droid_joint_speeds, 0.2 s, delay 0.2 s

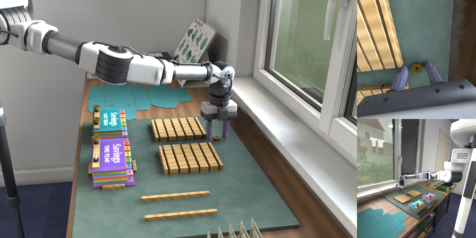R joints 38 78 -95 61 82 -80 -71, 872 -72 32, -1 1 -100, 100 10 -1, 47. Torso joints 673. Base. Camera 521 -1247 627, 17 90 -40, 98 -17 2

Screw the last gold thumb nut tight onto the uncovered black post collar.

[0.00, 0.00, 0.00, 0.00, -0.01, 0.00, 0.00, 0.58, -0.001, 0.000, 0.000, 0.00]
